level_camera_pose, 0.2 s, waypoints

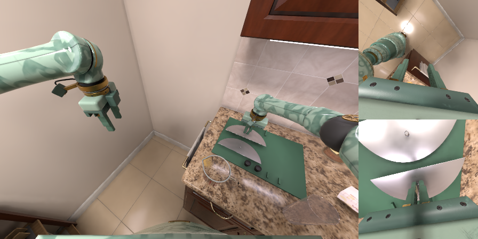R 397 548 447, -1 100 0, -84 -1 55, 7. L -225 297 288, 0 100 0, 2 0 100, 50. Base. Head 0 45. Camera 594, 0 71 71, 100 0 0
R599637362499600500416499555007 L444574322500600500502500600050 B500500500 E500500

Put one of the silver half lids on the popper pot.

R599627362499600500416499555000
